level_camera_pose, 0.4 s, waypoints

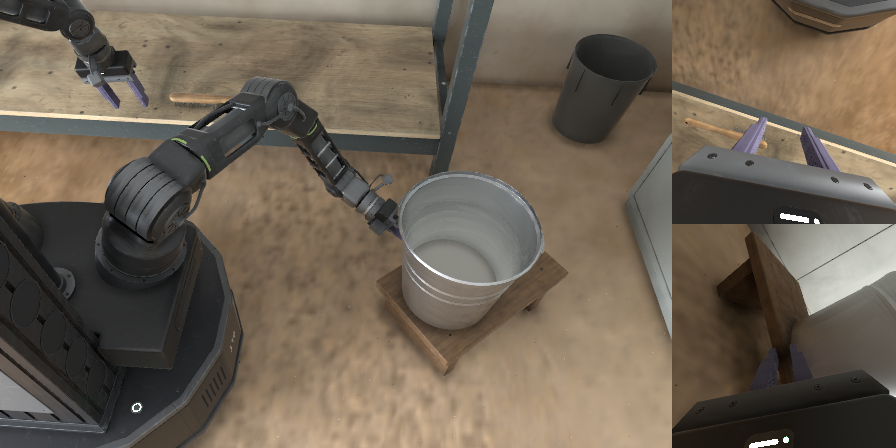R 233 1068 742, 79 37 -49, 20 -91 -37, 22. L -476 823 985, 9 97 24, -100 9 0, 59. Camera 1219, 1 80 60, 100 -2 0
R558767435579537451520409463022 L381706496509597524400509500059

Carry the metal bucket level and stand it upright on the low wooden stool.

R562766428579533448517407466019
